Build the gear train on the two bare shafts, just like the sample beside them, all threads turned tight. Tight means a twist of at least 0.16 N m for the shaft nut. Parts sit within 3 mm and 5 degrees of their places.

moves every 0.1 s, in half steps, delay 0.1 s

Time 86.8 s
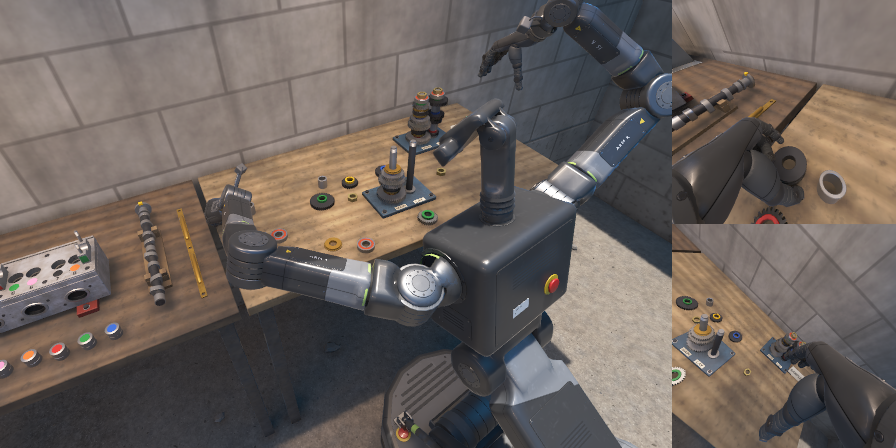C542 R608612516500600500442500581096t515488623i521606624m504606625r487607622l472604602e682609474 L410702490510587549598500480048t515496624i515410626m506456574r490460566l479461560e456644389

L502504499t500493500i500505500m500500498r500500498l500500498
Lt499500500i500499500m499500500r500500499l501500500
Lt500496500i500504500m500500499l500500499
Lt500503500i500499500m500500501r500500501l500500501
Lt500497500i500503500
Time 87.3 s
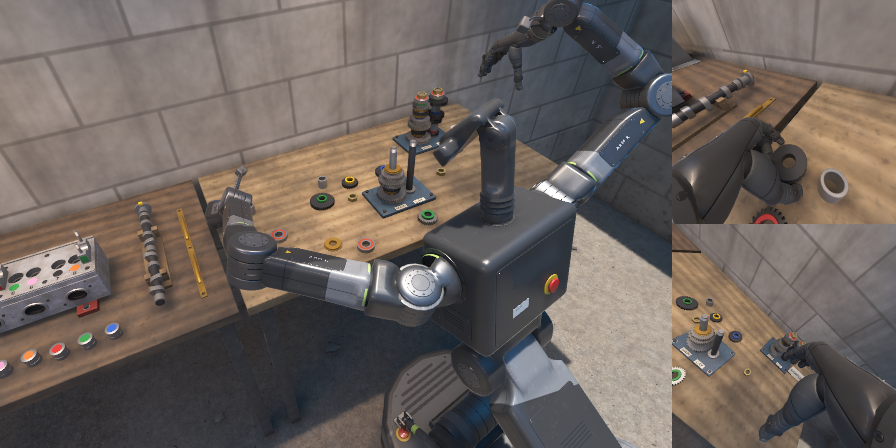C542 R608612516500600500442500581096t515488623i521606624m504606625r487607622l472604602e682609474 L410703490510587549598500480043t515493625i515413626m506456574r490460566l478461560e456645389

Lt500497500i500503500
hold
Lt500497500i500503500
Lt500497500i500504500
Lt500497500
Lt500497500i500504500
Lt500496500
Lt501487499i501513499m500500497r500500497l501499498
Lt502479496i502521496
L502494499t502478496i502522496m500500497r500500497l501500497
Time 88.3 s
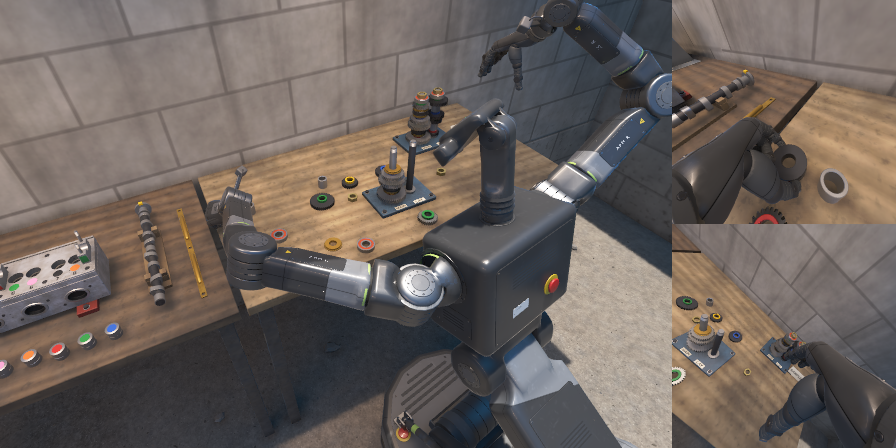C542 R608612516500600500442500581096t515488623i521606624m504606625r487607622l472604602e682609474 L410703490510587549598500480034t515487625i515419626m506456573r490460565l479460559e456645389

L502486499t501476495i502524495m500500497r500500497l501500498
L504464495500502500500m500500497r500500497l500500498
L508436491500506500500m500500497r500500497l500500498
L520412477500514500500t502476496m500500497r500500497l500500498
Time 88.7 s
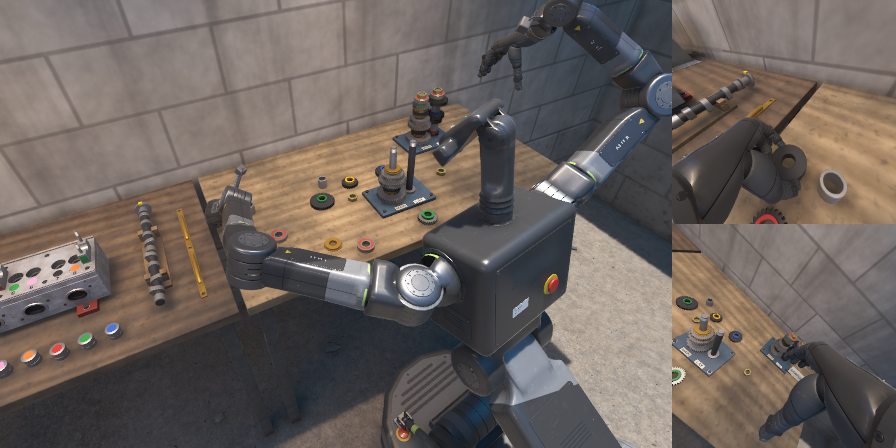C542 R608612516500600500442500581096t515488623i521606624m504606625r487607622l472604602e682609474 L410700490511587549598500479033t514486624i515420625m506456569r490460561l479460556e456643387

L537402465500524500500e502468439
L555406459500532500500m500500497r500499497l500499498e500470433
L573416471500536500500e504478442
L589426489500536500500m500500497l500499498e506480461
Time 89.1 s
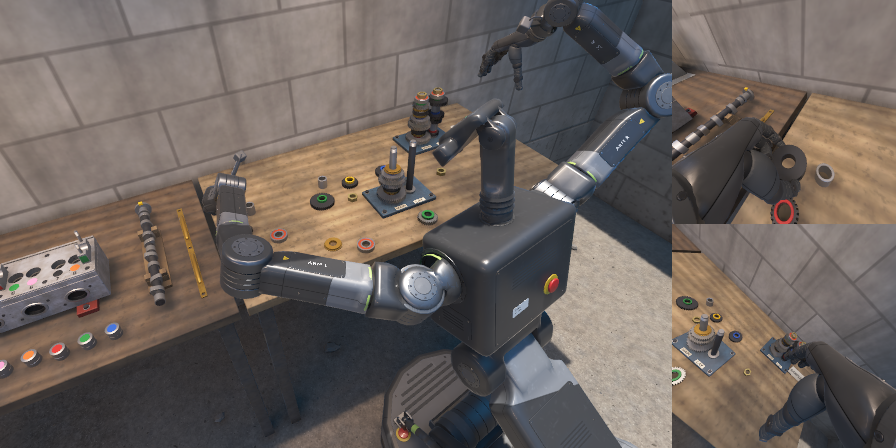C542 R608612516500600500442500581096t515488623i521606624m504606625r487607622l472604602e682609474 L418683484518587546593500464033t514486624i515420625m506456565r490460558l479460553e456637375

L600434503500534500500
L604438512500532500500m500499498r499499499
L604440520500530500500
L604444522500528500500
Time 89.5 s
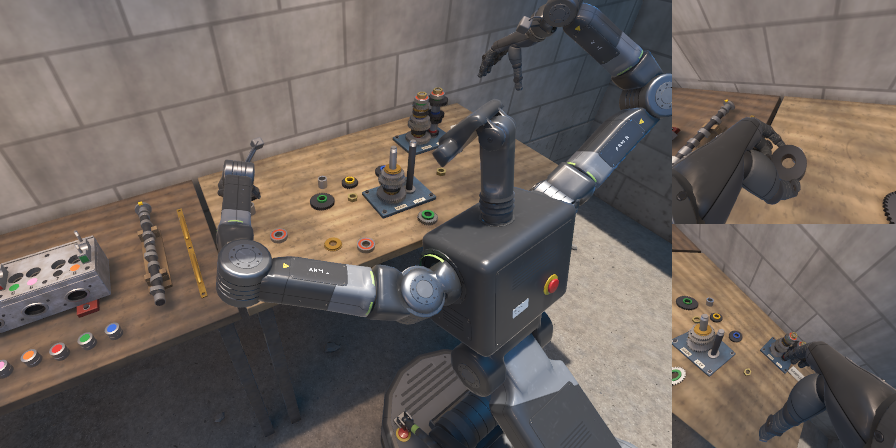C542 R608612516500600500442500581096t515488623i521606624m504606625r487607622l472604602e682609474 L437671484527587541583500444034t514486624i515420625m506456563r490459557l478459552e457634372

L606446526500528500500r500498499l500499499e509472518
L605450527500526497500e510470523
L606450528500526497500
L606454528500524500500
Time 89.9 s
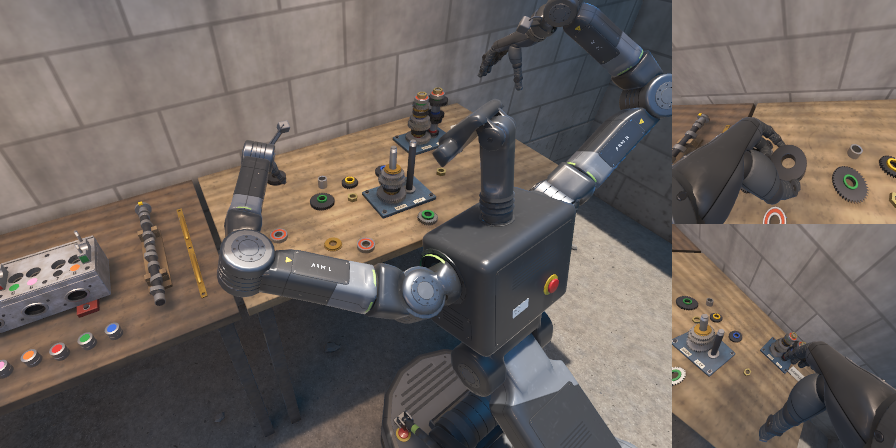C542 R608612516500600500442500581096t515488623i521606624m504606625r487607622l472604602e682609474 L458661489535587536572500430034t514486624i515420625m506455562r490457556l478458551e459629376

L606456528500524500500
L609460529500522500500e515470541
L609462529500520500500e518466541
L611466529500518500500e521466544
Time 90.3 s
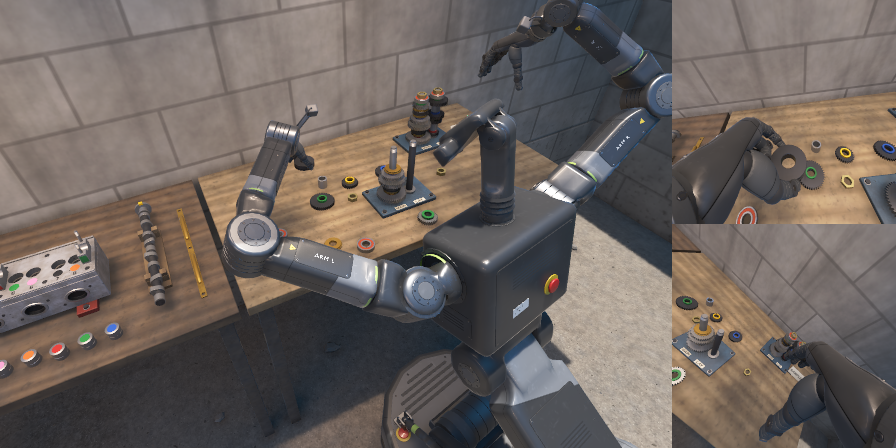C542 R608612516500600500442500581096t515488623i521606624m504606625r487607622l472604602e682609474 L478654494540587530560500420034t514486624i515420625m506455562r490457556l478458551e461623383

L611470529502516499500e523468548
L611476529502514499500e525470551
L611480529500512500500e531468555
L614484530500512500500e535468557
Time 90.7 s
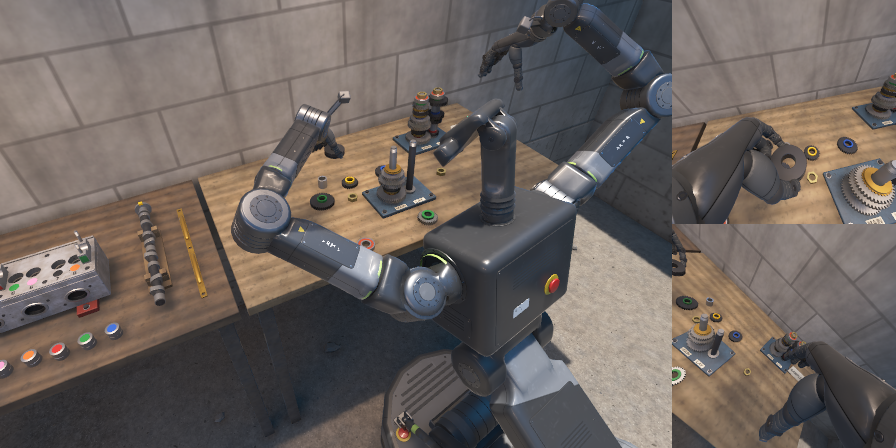C542 R608612516500600500442500581096t515488623i521606624m504606625r487607622l472604602e682609474 L500649500543587526552500414034t514486624i515420625m506455562r490457556l478458551e467617393

L615490527502510499500e537470557
L615494527502508499500e543468558
L613498528502506499500e547470560
L604504525500506500500e547474557
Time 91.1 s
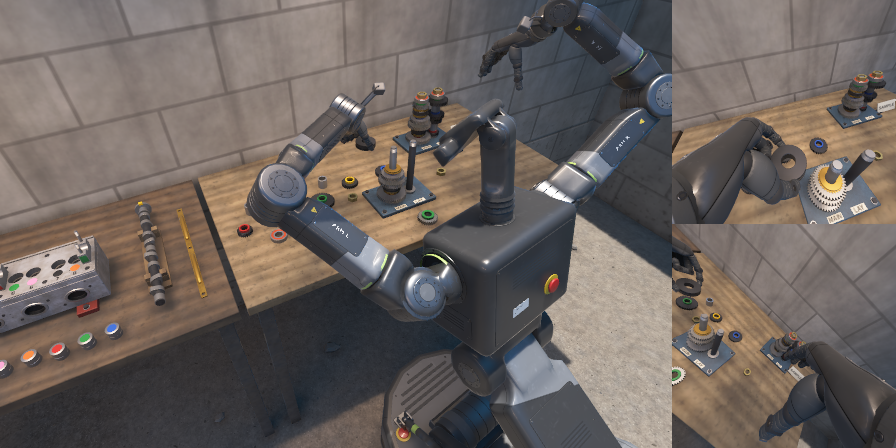C542 R608612516500600500442500581096t515488623i521606624m504606625r487607622l472604602e682609474 L523648505544587523546500411034t514486624i515420625m506455562r490457556l478458551e475611404

L586510521
L557508513
L528504504502502499500
hold
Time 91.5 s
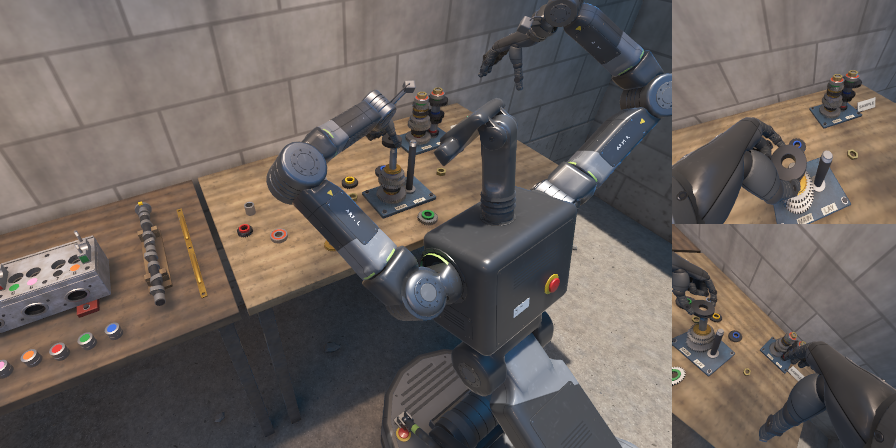C542 R608612516500600500442500581096t515488623i521606624m504606625r487607622l472604602e682609474 L538650509544587522544500410034t514486624i515420625m506455562r490457556l478458551e481608411

hold
hold
hold
hold
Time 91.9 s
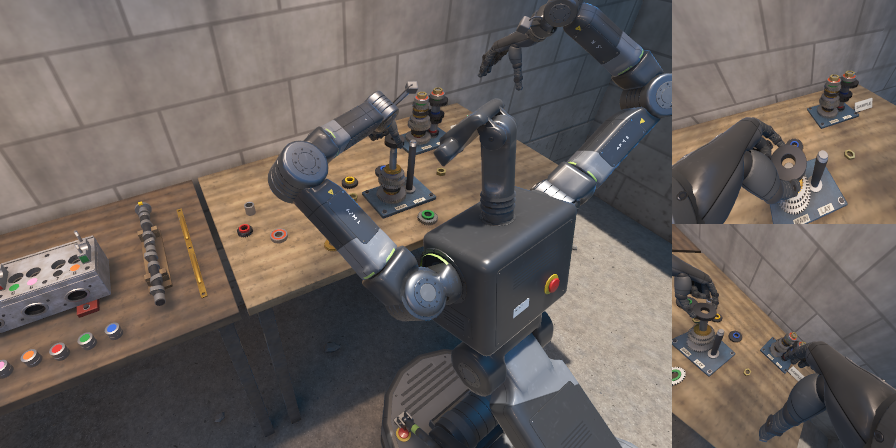C542 R608612516500600500442500581096t515488623i521606624m504606625r487607622l472604602e682609474 L538650509545587522543500410034t514486624i515420625m506455562r490457556l478458551e481609411

L498496497
hold
hold
L499496496
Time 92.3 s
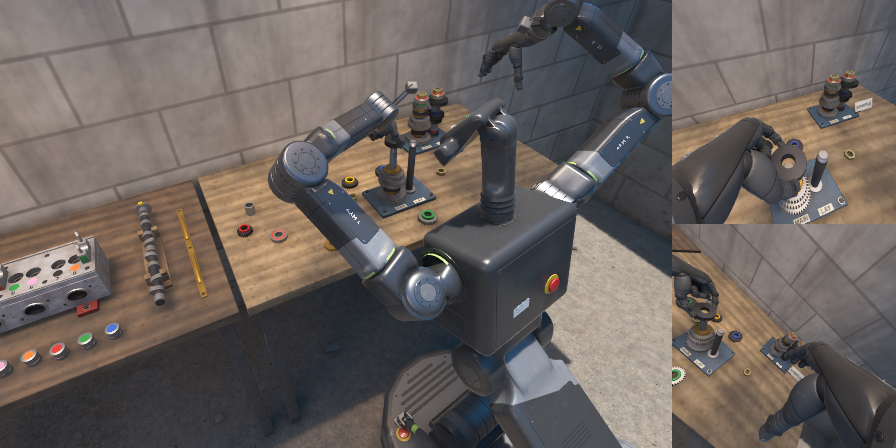C542 R608612516500600500442500581096t515488623i521606624m504606625r487607622l472604602e682609474 L538650509545587522543500410034t514486624i515420625m506455562r490457556l478458551e481609411

hold
hold
L500508497
L499520498
L499530498
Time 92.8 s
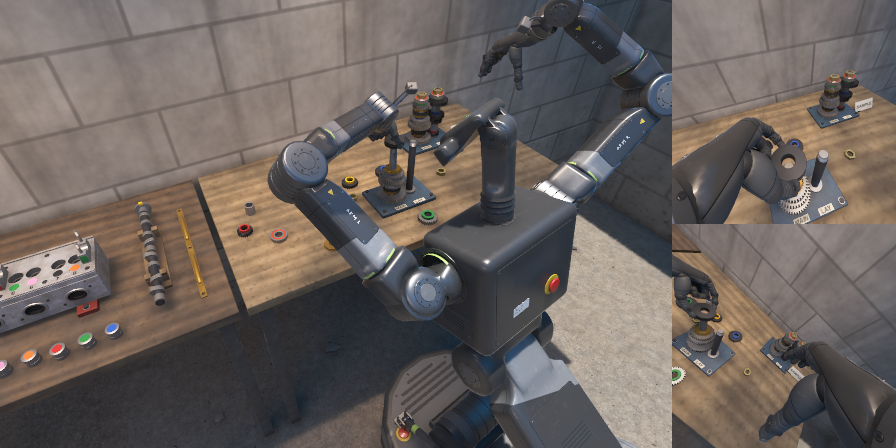C542 R608612516500600500442500581096t515488623i521606624m504606625r487607622l472604602e682609474 L538652509545587522543500410034t514486624i515420625m506455562r490457556l478458551e481609411

L498536497
L499552496e499508508
L499570496
L500574497
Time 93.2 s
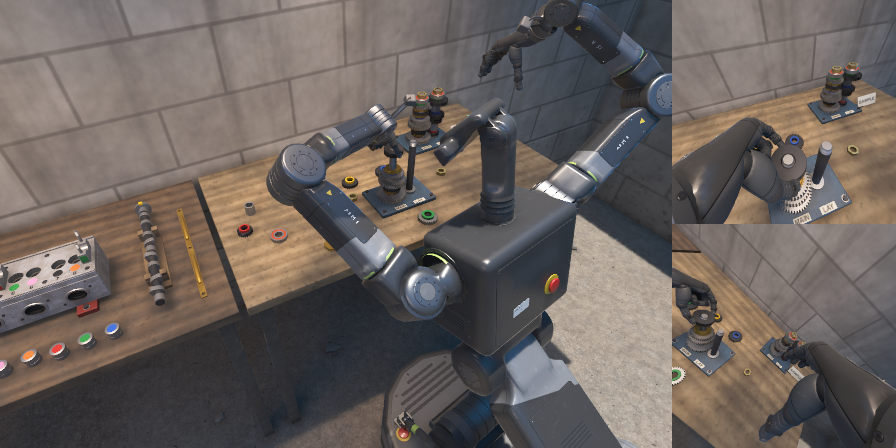C542 R608612516500600500442500581096t515488623i521606624m504606625r487607622l472604602e682609474 L538662509545587522543500410034t514486624i515420625m506455562r490457556l478458551e480611413

L499564496
L499538496
hold
hold
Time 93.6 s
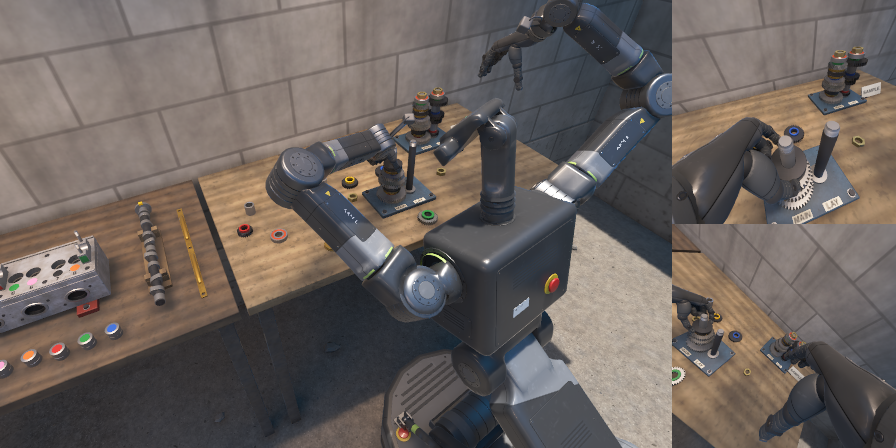C542 R608612516500600500442500581096t515488623i521606624m504606625r487607622l472604602e682609474 L538671509545587522543500410034t515486624i515420625m506455562r490457556l478458551e478615415

hold
hold
L500498497t502479497i502522497
Lt502487500i501510501m500500502r500500501
Lt501502502i501496502m500501506r500502502l501501501
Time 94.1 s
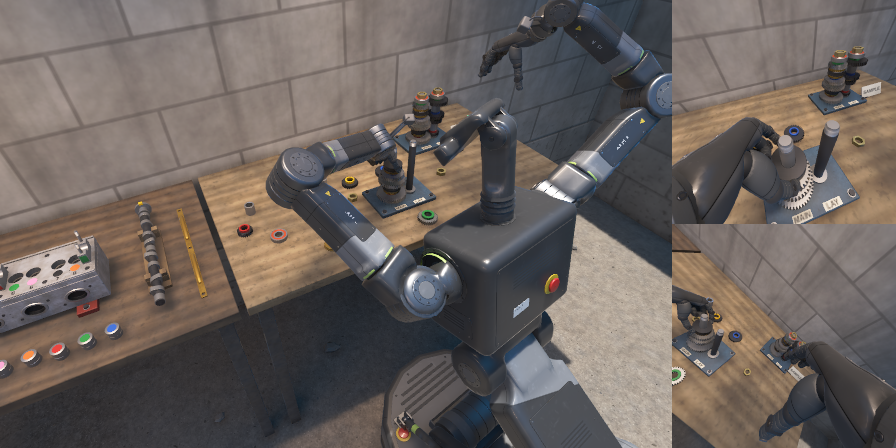C542 R608612516500600500442500581096t515488623i521606624m504606625r487607622l472604602e682609474 L538671509545587522543500410034t515486625i514419626m506455563r490457556l478458551e478615415

Lt501516501i501482500r500501503l500501501
Lt501522499i501479498m500500506r500502507l501503505
Lt500519497m500500506r500501505l500502505
Lt499512497i500491497m500500506
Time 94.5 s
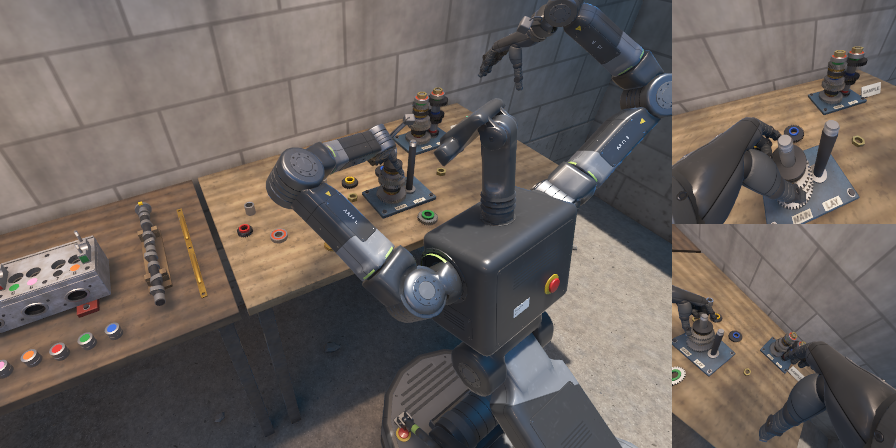C542 R608612516500600500442500581096t515488623i521606624m504606625r487607622l472604602e682609474 L538671509545587522543500410064t516506625i515398625m506456571r490459562l478461555e479615415

Lr500500502l500500502
Lr500500502l501500502
Li500497499r500500502
Lt500501500r500500502l501500502
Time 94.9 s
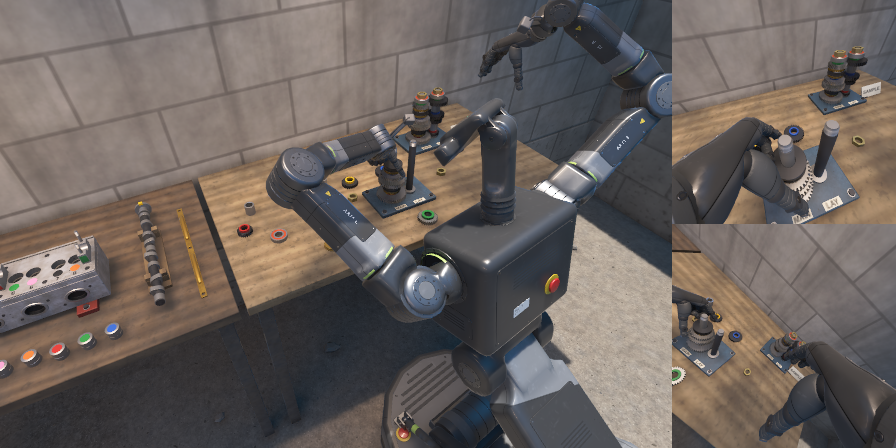C542 R608612516500600500442500581096t515488623i521606624m504606625r487607622l472604602e682609474 L538671509545587522543500410070t515512623i515397625m506456574r490459564l479461558e479615415

hold
hold
L474484482t500495501i500506501
L447476465t500489501i500512501e470500450
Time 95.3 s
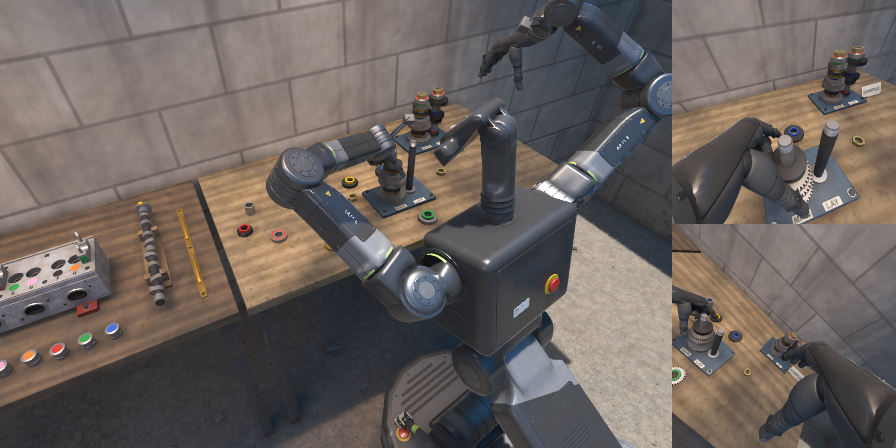C542 R608612516500600500442500581096t515488623i521606624m504606625r487607622l472604602e682609474 L537671508545587522543500410070t515512623i515398625m506456574r490459566l479461559e478615414

L425480443500502500500t500486501i500512500e455504423
L423498430500504500500t500488501e450516415
L427520422500506500500i500508490e447530412
L433538420500506500500i499505493e450540413
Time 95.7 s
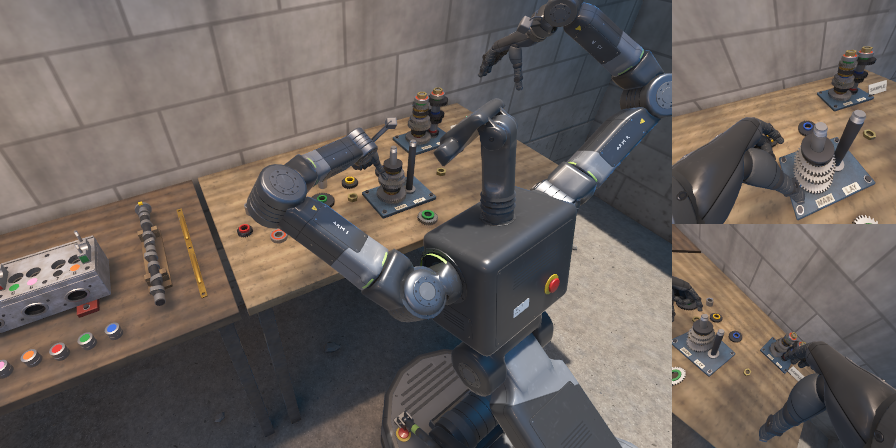C542 R608612516500600500442500581096t515488623i521606624m504606625r487607622l472604602e682609474 L522670497545587521542500409046t515495626i515412623m506456574r490459566l479461559e468617398

L438550419498506501500t500501497i500504492e454546412
L439552418498506501500t500496493i500502495e460550410
L441550417500508500500t500496492e467552405
L441550417500508500500t500496493e473556403
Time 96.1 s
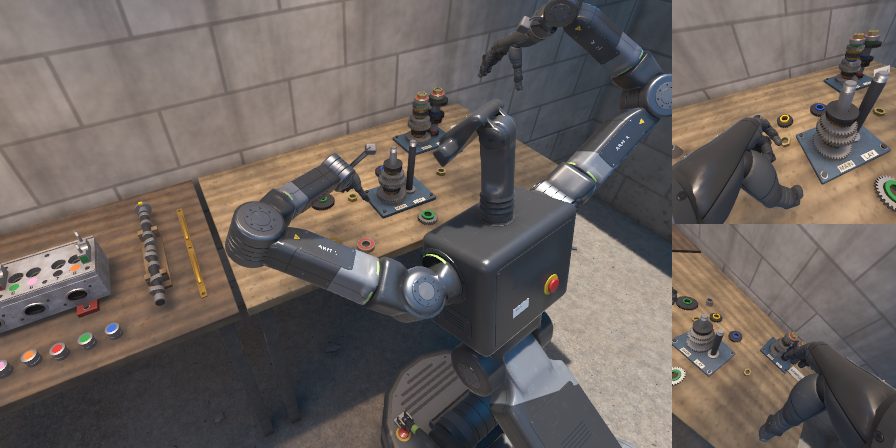C542 R608612516500600500442500581096t515488623i521606624m504606625r487607622l472604602e682609474 L510680482546587519538500407040t515492620i515418614m506456574r490459566l479461559e460627380

L440550420500506500500t500497494e481558404
L440552420500506500500t500496500i500504499m500500499e490558403
L443558423499506498500t500500499i500500499m500501500
L446562428497506500500t500500497i500499500m500501500
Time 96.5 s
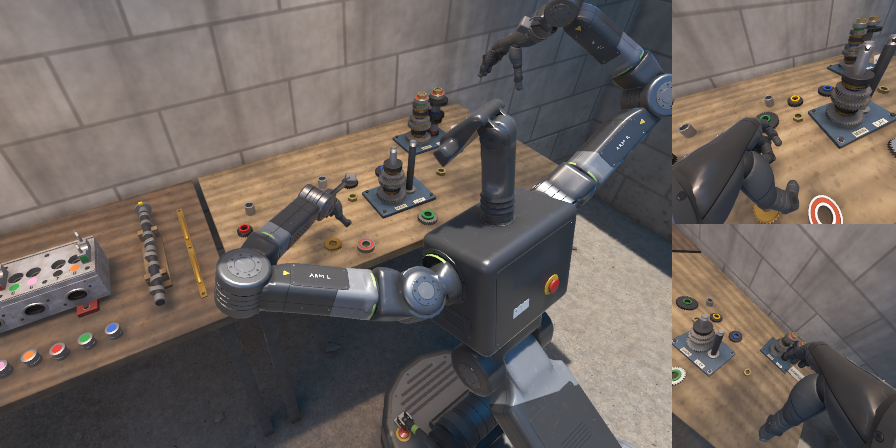C542 R608612516500600500442500581096t515488623i521606624m504606625r487607622l472604602e682609474 L498690467547586517534500406036t515489616i515420613m506456574r490459566l479461559e457638362

L462564446498506501500m500500501
L478558467m500499500
L492538486
hold
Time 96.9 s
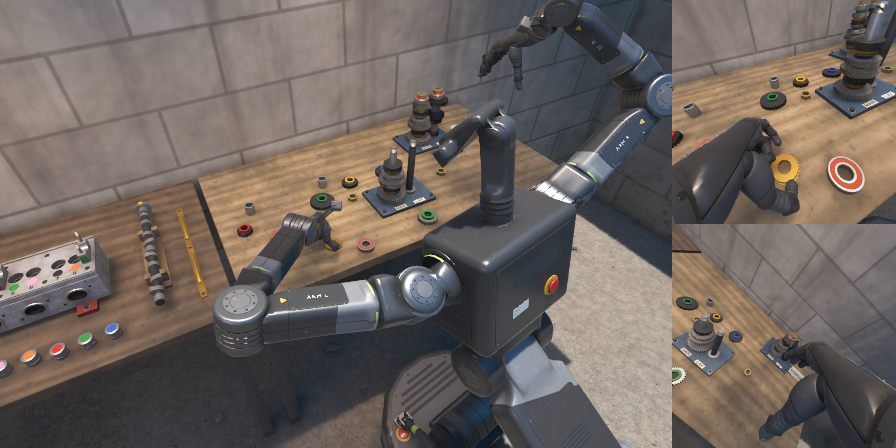C542 R608612516500600500442500581096t515488623i521606624m504606625r487607622l472604602e682609474 L493701459547587516531500405037t515489612i515418613m506456574r490459566l479461559e457646353

L500500500
hold
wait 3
L501498502
hold
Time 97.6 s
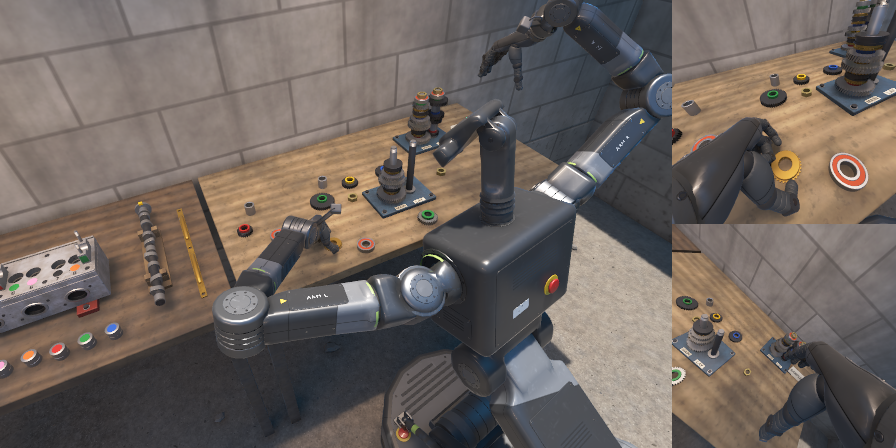C542 R608612516500600500442500581096t515488623i521606624m504606625r487607622l472604602e682609474 L493702459547587516531500405037t515489612i515418613m506456574r490459566l479461559e457646354

hold
hold
L502512499
L502524499
L502530499e498518507
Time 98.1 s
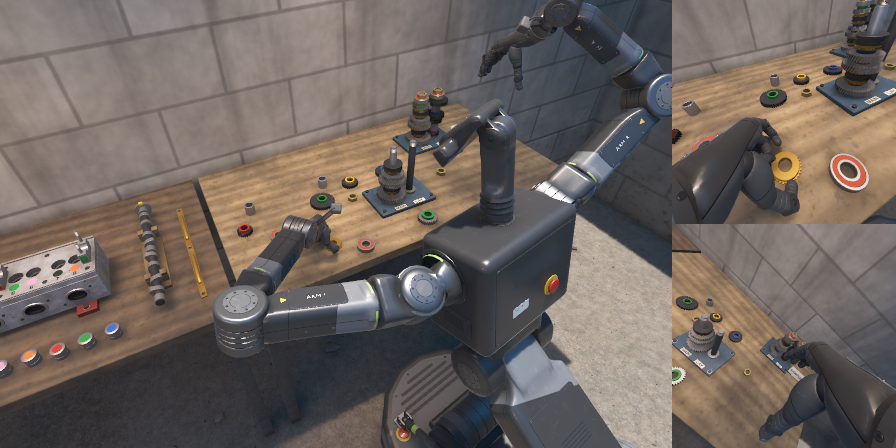C542 R608612516500600500442500581096t515488623i521606624m504606625r487607622l472604602e682609474 L493703459547587516531500405037t515489612i515418613m506456574r490459566l479461559e457647354

L500526500
L500516500
hold
hold
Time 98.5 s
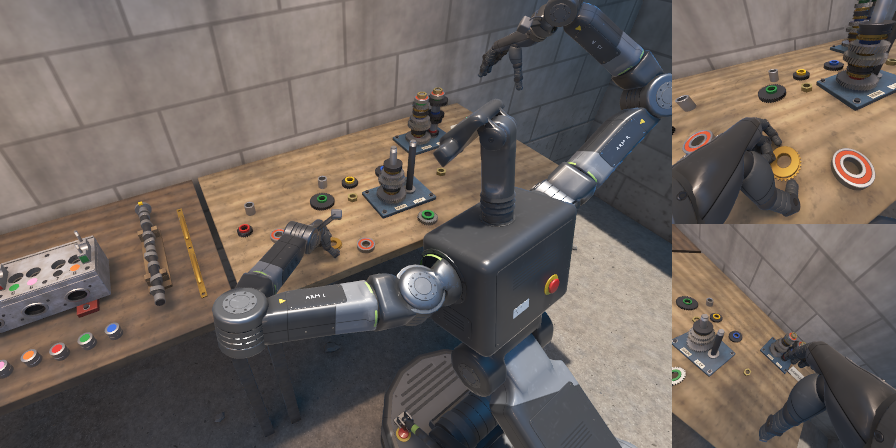C542 R608612516500600500442500581096t515488623i521606624m504606625r487607622l472604602e682609474 L493706460547587516531500405037t516489612i516418613m506456574r490459566l479461559e456648355

Lt498500501
hold
Lt499494495i500505495
Lt500494495
hold
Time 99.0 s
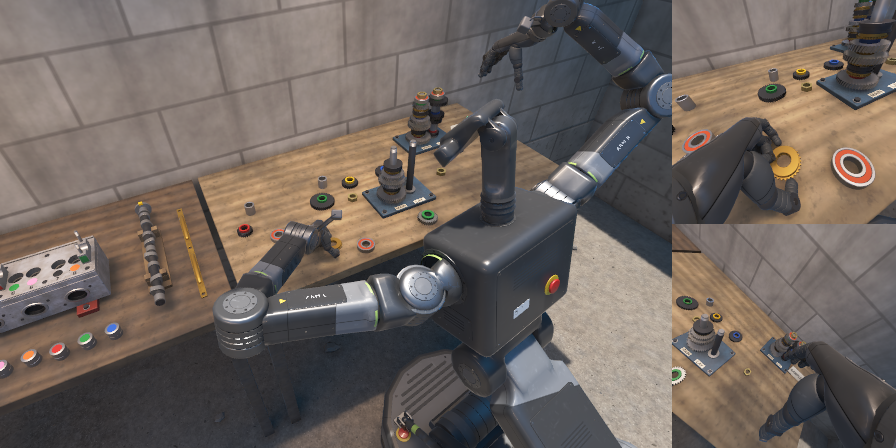C542 R608612516500600500442500581096t515488623i521606624m504606625r487607622l472604602e682609474 L493707460547587515531500405031t516485608i516422609m506456574r490459566l479461559e456649355

Lt500496498i499498500
Lt500498499i500499500
Lt500496499i500503499m500500498r500500499l500500499
Lt500495499i501507498m500500497r500500497l500500497
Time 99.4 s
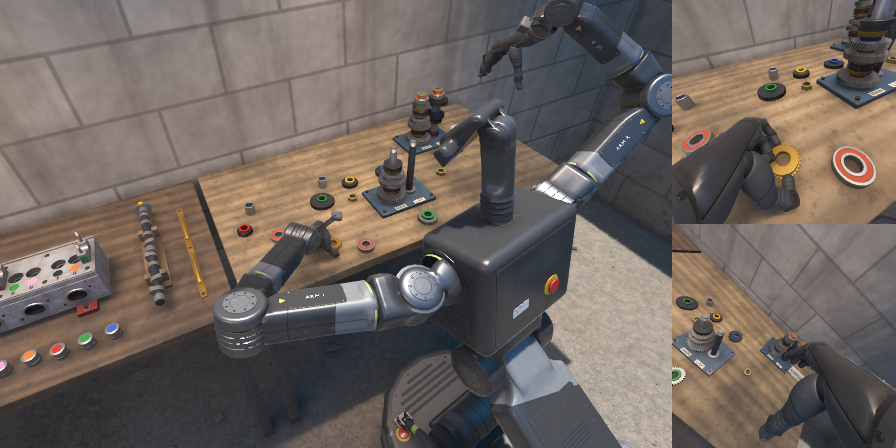C542 R608612516500600500442500581096t515488623i521606624m504606625r487607622l472604602e682609474 L493708460547587516531500405029t516482607i516421608m506456573r490459565l479461559e456649355

Lm500500497l501500497
L502494499t500494499i501508498m500500497r500500497
L502488499m500500497r500500497l501499498
L504468502m500500497l500500498
L510438507502498499500m500500497r500500497l500500498
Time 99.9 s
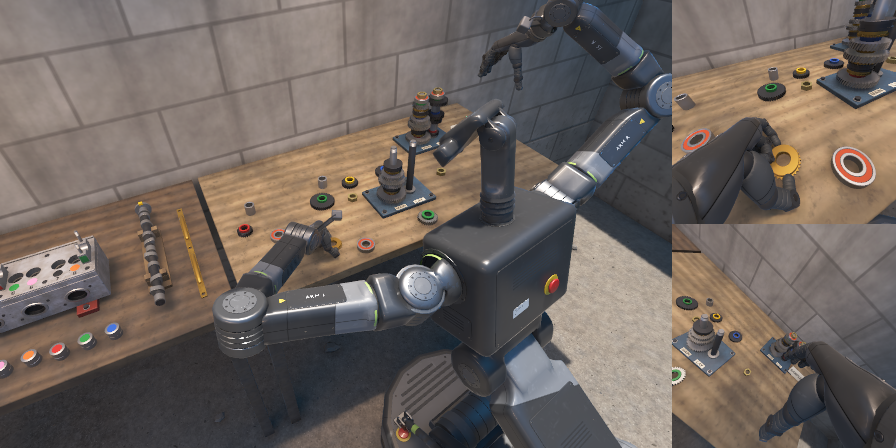C542 R608612516500600500442500581096t515488623i521606624m504606625r487607622l472604602e682609474 L493707460547587515532500405029t516482607i516422608m506456569r490459561l479461555e456648355

L523414518502496499500m500500497l500500498
L539402529500492500500m500500497r500499497l500499498e501452532
L550400540500490500500e501438552
L559402549500488500500m500500497r500499498l500499499
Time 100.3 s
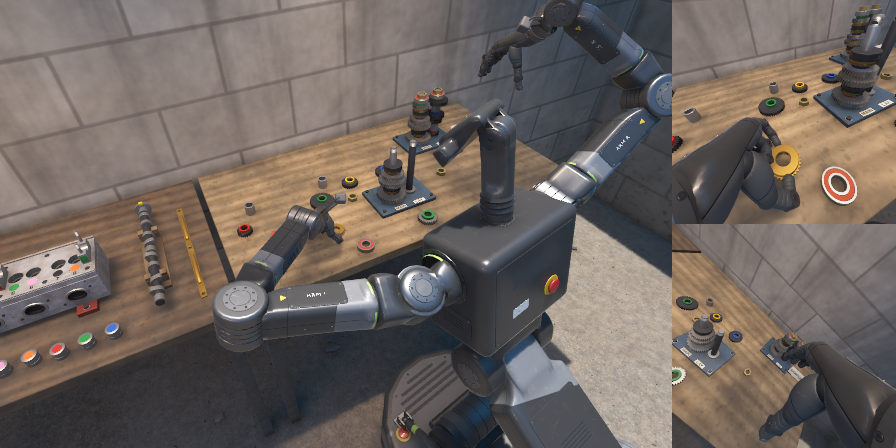C542 R608612516500600500442500581096t515488623i521606624m504606625r487607622l472604602e682609474 L498691464547587518535500406029t516483607i516422608m506456565r490459558l479460553e457640360

L561406555500486500500
L556408558500484500500
L549408563500482500500m500499499r499499499l500499499e524424579
L545408567500480500500e534420579
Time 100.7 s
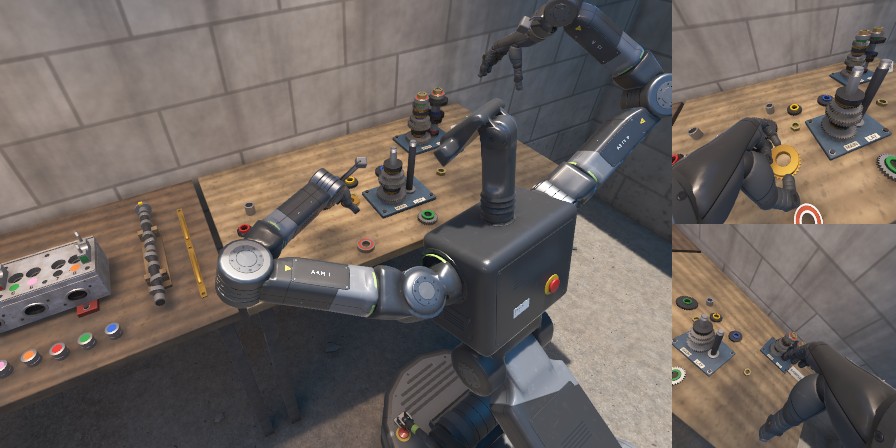C542 R608612516500600500442500581096t515488623i521606624m504606625r487607622l472604602e682609474 L509673474545587522544500410029t516483607i516422608m506456563r490458557l478459552e459627375

L544412569500480500500e542422581
L544414572503482500500e547432580
L549422576502486499500e552440583
L557434580e556450588
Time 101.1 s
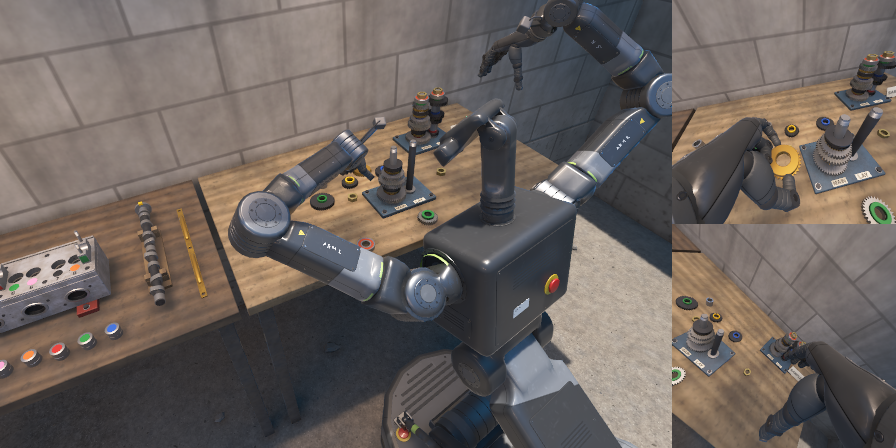C542 R608612516500600500442500581096t515488623i521606624m504606625r487607622l472604602e682609474 L517657489542587527555500416029t516483607i516422608m506455562r490458556l478458551e468613390

L570456580500502500500e555464591
L582484576501514502500e549486593
L579508566501522502500e539504586
L567522553502522499500e527514570
